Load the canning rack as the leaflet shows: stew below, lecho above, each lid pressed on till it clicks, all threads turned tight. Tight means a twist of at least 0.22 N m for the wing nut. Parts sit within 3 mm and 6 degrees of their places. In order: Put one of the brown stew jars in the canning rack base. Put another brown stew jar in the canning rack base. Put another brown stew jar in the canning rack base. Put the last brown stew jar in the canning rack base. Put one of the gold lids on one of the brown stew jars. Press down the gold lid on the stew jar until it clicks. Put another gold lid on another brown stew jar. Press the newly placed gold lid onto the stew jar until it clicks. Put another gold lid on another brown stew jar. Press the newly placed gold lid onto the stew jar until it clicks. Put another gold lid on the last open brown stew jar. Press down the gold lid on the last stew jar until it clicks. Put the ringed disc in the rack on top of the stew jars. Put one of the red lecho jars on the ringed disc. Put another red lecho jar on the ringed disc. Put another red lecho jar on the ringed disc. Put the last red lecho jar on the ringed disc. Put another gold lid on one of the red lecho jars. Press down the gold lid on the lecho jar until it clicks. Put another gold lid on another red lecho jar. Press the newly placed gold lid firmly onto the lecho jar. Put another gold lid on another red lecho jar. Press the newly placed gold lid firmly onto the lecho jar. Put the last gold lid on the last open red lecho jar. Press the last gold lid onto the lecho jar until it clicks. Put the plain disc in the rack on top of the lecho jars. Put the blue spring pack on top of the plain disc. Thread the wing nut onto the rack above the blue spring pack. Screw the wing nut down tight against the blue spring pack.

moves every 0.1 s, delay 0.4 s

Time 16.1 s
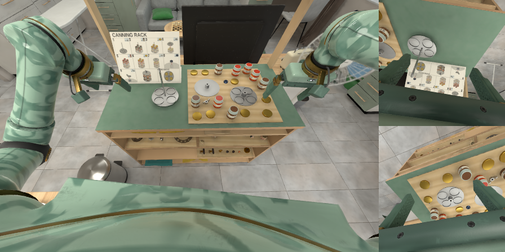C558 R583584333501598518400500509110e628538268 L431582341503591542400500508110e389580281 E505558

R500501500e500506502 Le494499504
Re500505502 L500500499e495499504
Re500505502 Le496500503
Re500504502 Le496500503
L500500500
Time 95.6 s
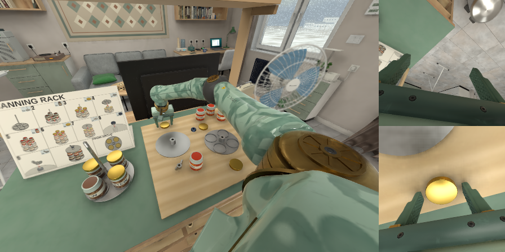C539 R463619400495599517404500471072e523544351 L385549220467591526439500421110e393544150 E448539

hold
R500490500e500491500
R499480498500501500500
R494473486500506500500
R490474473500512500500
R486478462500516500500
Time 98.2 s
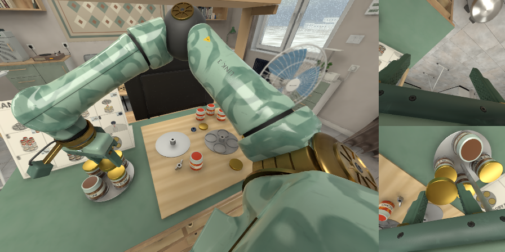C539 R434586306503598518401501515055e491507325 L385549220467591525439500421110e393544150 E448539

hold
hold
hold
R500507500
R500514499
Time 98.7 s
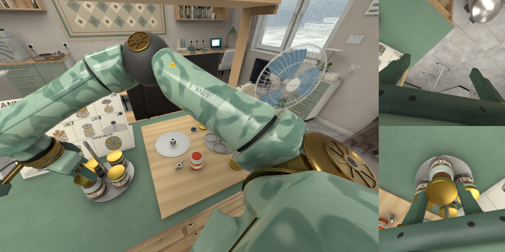C539 R420594303505598517403501523055e481515318 L385549220467591526439500421110e393544150 E448539

R500517499
R501515499
R501514500
R501512500500500500511
R500507500
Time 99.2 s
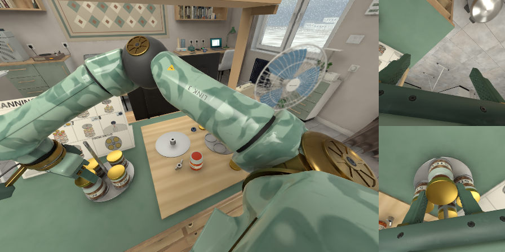C539 R419598303505598517403501523055e480518318 L385549220467591526439500421110e393544150 E448539

hold
hold
hold
R501495500
R501490500
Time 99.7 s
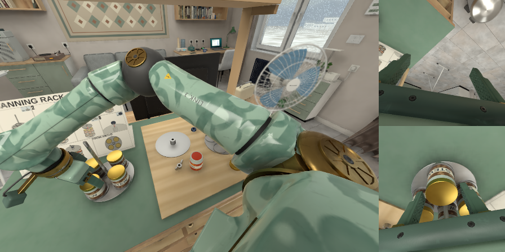C539 R419604303505598517403501523066e479521319 L385549220467591526439500421110e393544150 E448539

R500487499
R500488500
R500492500
hold
hold
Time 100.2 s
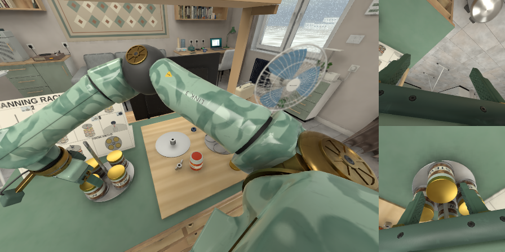C539 R419600303505598517403500523066e479519319 L385549220467591526439500421110e393544150 E448539

R501500500500500500463
hold
hold
hold
hold
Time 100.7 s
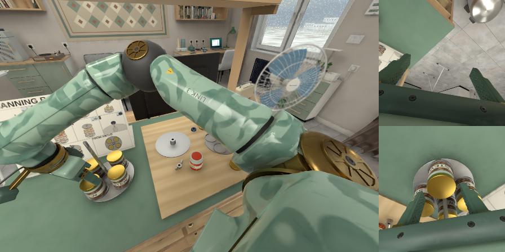C539 R419598303505598517403501523048e480518318 L385549220467591526439500421110e393544150 E448539

R501502503
R502505506
R502507506
R501506503
R501505501
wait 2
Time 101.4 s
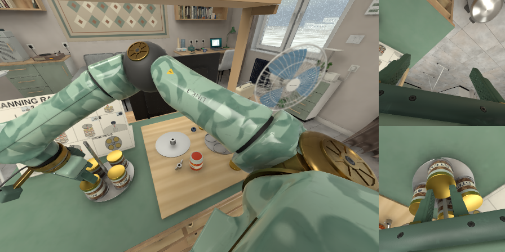C539 R420600305505598517403501523029e480519320 L385549220467591526439500421110e393544150 E448539

R501507501
R501509501
R501511501
R501513501
hold
R501513502
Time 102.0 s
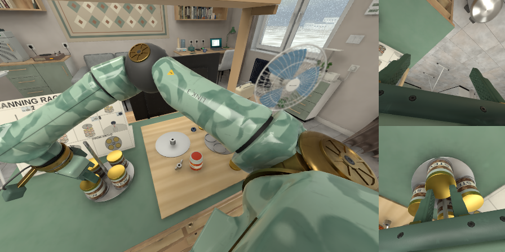C539 R420600305504598517403500523029e480519320 L385549220467591526439500421110e393544151 E448539

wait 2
R501503501
R501491501
R502473500500499500500
R506458498499496500516
R521462500496488501500
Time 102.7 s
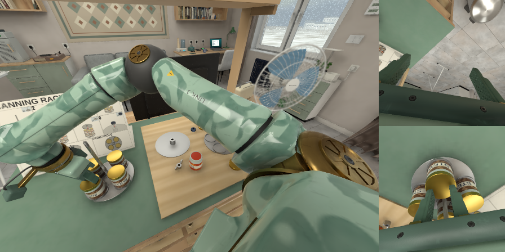C539 R420600305504598517403500523029e480519320 L385549220467591526438500421110e393544151 E448539

R536476505493479501500
R547489510491474500500
R551498512491473499500
R552503516491474498500
R552505519491475497500
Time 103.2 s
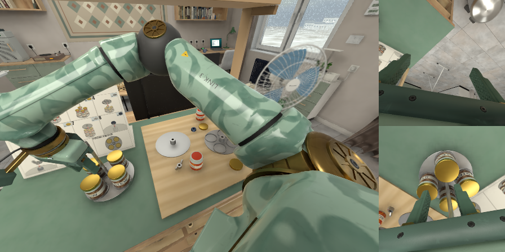C539 R428585306500599512400500505045e492510328 L385549220467591526438500421110e393544150 E448539

R551507523492478496500
R551507526493480496500
R549507527494481495500
R548508527495482495500
R548509529495483495500
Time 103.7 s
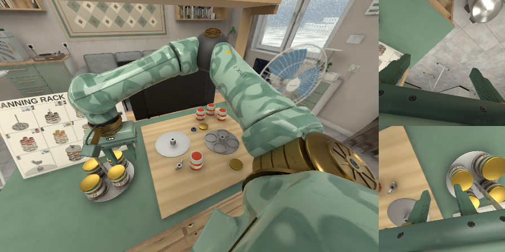C539 R455586315501600496408499460045e519517346 L385549220467591526438500421110e393544150 E448539

R548508530495484495500
R548508531496484495500
R548509532496483495500
R547509531496483494500
R547508531497483493500
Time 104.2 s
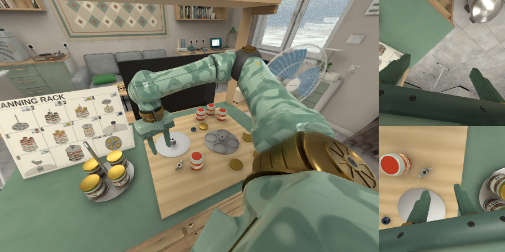C539 R480590330510599488426499433045e545526351 L385549220467591526438500421110e393544150 E448539

R548508532497483493500
R549508532497481493500
R550508532497479491500
R550507532497477490500
R550506531498476488500
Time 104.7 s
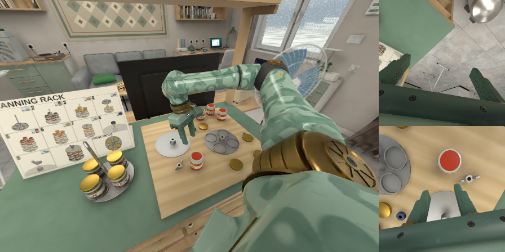C539 R505594347523596486450500413045e564534349 L385549220467591526438500421110e393544150 E448539

R548506530498477487500
R539505524499485489500
R527503516500494492500
R514501508
R505500503
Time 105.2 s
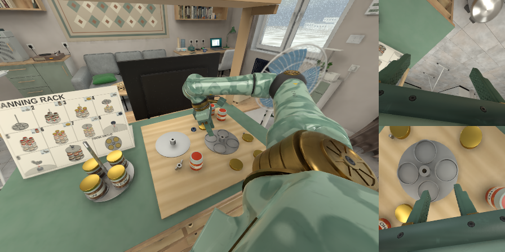C539 R533598365545589495491499400045e576540345 L385549220467591526438500421110e393544150 E448539

hold
hold
R502507499
R504514499
R506520499
R507524498
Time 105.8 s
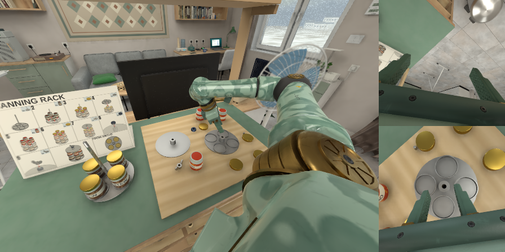C539 R538599368550587497494500400045e577541344 L385549220467591526439500421110e393544150 E448539

R507524498500499500500
R507522499
R505518499
R504514500
R502508500
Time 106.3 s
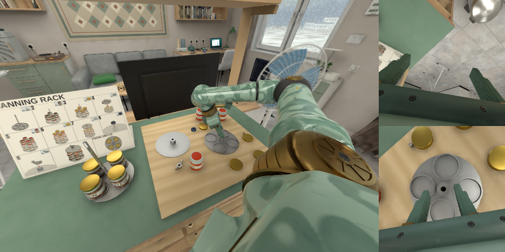C539 R540608368550586497494500400045e578543343 L385549220467591526439500421110e393544150 E448539

hold
hold
R501499500500500500470
hold
hold
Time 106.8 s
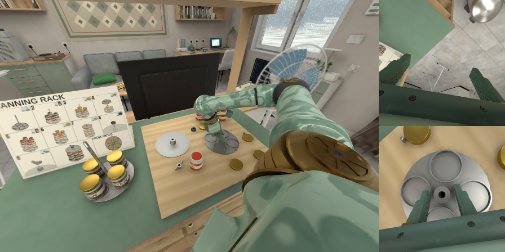C539 R542616368550586497495500400045e578544343 L385549220467591526439500421110e393544150 E448539

hold
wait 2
R500491500
R497482499500499500500
R485474498500495500500
R470470496500489500500
